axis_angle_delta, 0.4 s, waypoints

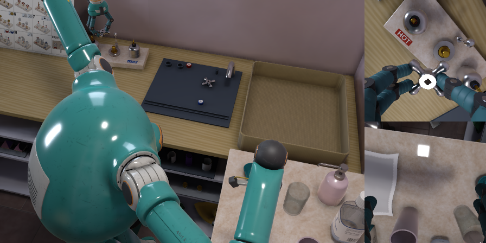R 303 -383 254, 0 1 -100, 50 87 1, 126, tips 0 -75 146, 12 74 147, -12 74 147. L 219 706 179, 0 -2 -100, 99 15 0, 28, tips 0 21 144, 12 -25 146, -12 -23 146. Base. Camera -128 -790 1187, 31 61 -73, 90 -44 1

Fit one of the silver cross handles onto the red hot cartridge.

right position: 0.0 0.0 0.0; rotation: -0.96 0.27 -0.02 0.1; thumb: 0.0 0.0 0.0; index: 0.0 0.0 0.0; middle: 0.0 0.0 0.0
left position: -3.6 6.4 -2.3; rotation: 0.10 0.07 0.99 2.7; gripper: 1.3; thumb: 0.0 -2.4 -1.1; index: 0.0 2.1 -0.7; middle: 0.0 2.1 -0.7
base: 0.0 0.0 0.0
